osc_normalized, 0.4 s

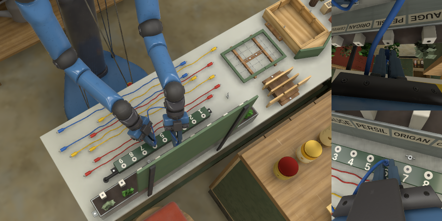R 615 -55 68, 58 27 -77, 43 -90 1, 12. L 693 7 165, 58 -27 -77, 42 91 0, 12. Base. Camera 997 -348 1620, -28 25 -93, 56 83 6

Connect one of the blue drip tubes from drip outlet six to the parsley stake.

[0.013, -0.004, -0.063, 0.000, 0.000, 0.000, 1.00, 0.003, 0.002, -0.072, 0.000, 0.000, 0.000, 0.99, 0.000, 0.000, 0.000]
